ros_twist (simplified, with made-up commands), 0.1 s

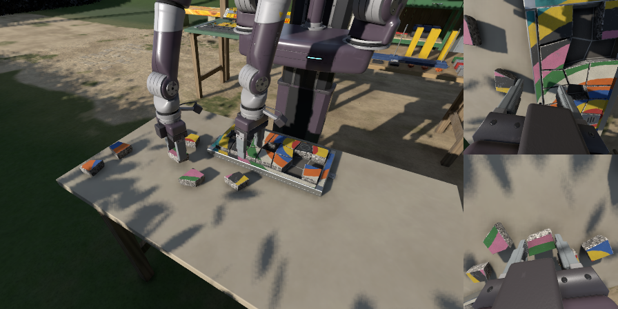R 489 -233 856, 0 -1 -100, -33 -94 1, 57. L 380 -21 876, 0 -1 -100, -97 25 0, 68. Base. Camera 890 214 1322, -66 -39 -64, -51 86 -1

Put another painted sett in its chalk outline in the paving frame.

right_twist: {linear: {x: 0.000, y: 0.000, z: 0.000}, angular: {x: 0.00, y: 0.00, z: 0.00}}
right_gripper: {position: 0.044}
left_twist: {linear: {x: 0.111, y: 0.012, z: -0.006}, angular: {x: 0.00, y: 0.00, z: 1.81}}
left_gripper: {position: 0.068}
cmd_vel: {linear: {x: 0.000, y: 0.000}, angular: {z: 0.00}}
